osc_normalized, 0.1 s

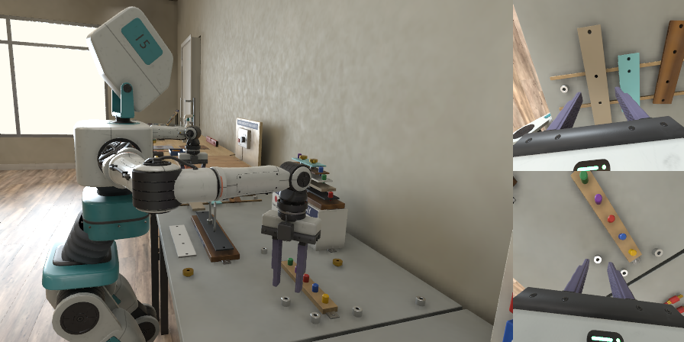R 390 -526 59, 0 -1 -100, 64 -77 0, 45. L 391 378 67, 1 0 -100, 100 -8 1, 79. Base. Camera -3 -1174 477, 41 89 -20, 91 -41 4

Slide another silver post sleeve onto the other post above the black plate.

[0.000, 0.008, -0.063, 0.000, 0.000, 0.000, 0.30, 0.000, 0.000, 0.000, 0.000, 0.000, 0.000, -0.24, 0.000, 0.000, 0.000]
